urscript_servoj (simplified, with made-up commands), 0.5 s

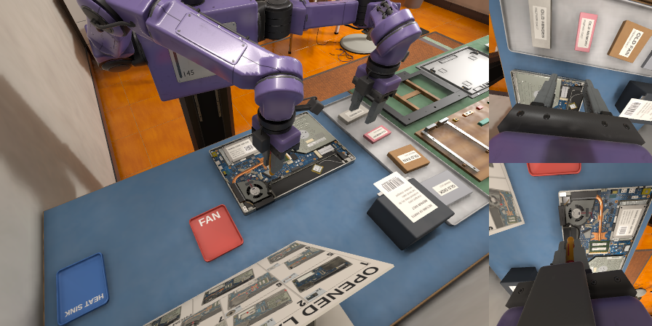R joints 134 -11 42 68 0 -84 144, 520 58 935, 0 0 -100, -96 -29 0, 16. L joints 89 80 105 116 -38 -128 1, 429 361 921, 0 0 -100, 99 16 0, 50. Torso joints 632. Base. Camera 846 -97 1390, -60 16 -78, 31 95 -4
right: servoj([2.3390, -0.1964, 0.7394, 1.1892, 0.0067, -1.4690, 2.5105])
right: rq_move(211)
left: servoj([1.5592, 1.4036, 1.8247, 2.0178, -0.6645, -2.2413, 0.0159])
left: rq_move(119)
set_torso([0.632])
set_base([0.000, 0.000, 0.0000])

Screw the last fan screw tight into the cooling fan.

right: servoj([2.1624, -0.0383, 1.0392, 1.1984, -0.3154, -1.6283, 1.3493])
right: rq_move(254)
left: servoj([1.5610, 1.4033, 1.8250, 2.0179, -0.6617, -2.2442, 0.0183])
set_base([0.000, 0.000, -0.0001])
